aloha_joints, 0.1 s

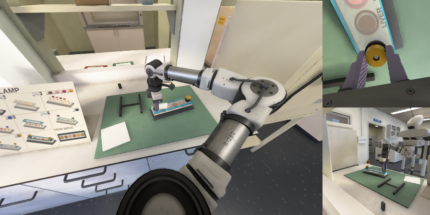R joints 50 110 -89 111 -71 84 133, 693 55 79, 0 0 -100, -96 -29 0, 29. Torso joints 625. Base. Head 3 46. Camera 251 4 518, 70 3 -71, 5 -100 0
[0.880, 1.919, -1.552, 1.933, -1.235, 1.465, 2.315, 0.26, 0.625, 0.000, 0.000, 0.000, 0.047, 0.795]

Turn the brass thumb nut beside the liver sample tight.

[0.880, 1.922, -1.554, 1.933, -1.233, 1.463, 2.338, 0.35, 0.625, 0.000, 0.000, 0.000, 0.050, 0.795]
